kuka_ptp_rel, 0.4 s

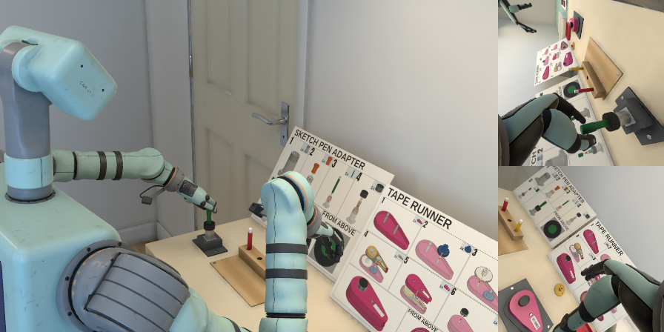R joints 44 13 -12 116 72 -152 91, 499 -132 225, 0 0 -100, 100 0 0, 81, tips 13 -10 103, 18 89 104, 3 90 105. L joints 46 64 -46 73 121 -37 -91, 625 366 115, 66 14 -74, -22 97 -2, 13, tips 12 -21 105, 13 -57 105, 5 -37 58. Torso joints 280. Camera -273 -811 851, 61 69 -38, 75 -66 0

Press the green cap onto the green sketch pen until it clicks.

L: PTP_REL {A1 7.27, A2 -0.20, A3 -5.46, A4 -5.01, A5 2.86, A6 -9.21, A7 15.29}
L: GRIP(12.9)
L: SET_middle({middle_x 0.0, middle_y 0.1, middle_z 2.6})
